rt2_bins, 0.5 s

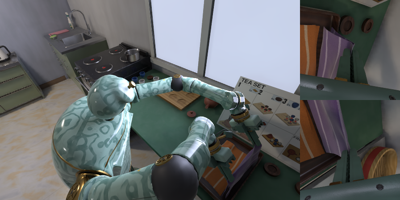R 597 -123 912, 46 -49 -74, 51 -54 67, 3. L 751 23 914, 46 -50 -73, 51 -53 68, 3. Base. Camera 392 -385 1519, -13 76 -64, 99 7 -12

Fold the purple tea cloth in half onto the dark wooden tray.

0 113 144 109 132 133 128 245 114 144 109 132 132 129 244 128 128 128
